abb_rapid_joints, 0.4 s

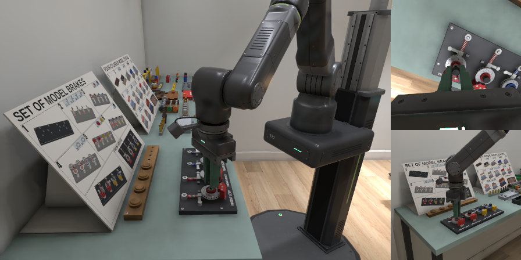R joints -25 48 82 0 50 21, 568 164 63, 0 0 -100, 7 -100 0, 15. Torso joints 472. Base. Camera 825 612 405, -40 -83 -38, -90 43 0
MoveAbsJ [-25.0,47.8,82.4,-0.3,49.8,21.3], vmax, fine, tool0;
g_MoveTo 14.5;
Set_torso [471.6];
Set_base [0.0,0.0,0.0];

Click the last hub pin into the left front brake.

MoveAbsJ [-25.0,48.0,82.5,-0.2,49.4,21.4], vmax, fine, tool0;
g_MoveTo 7.4;
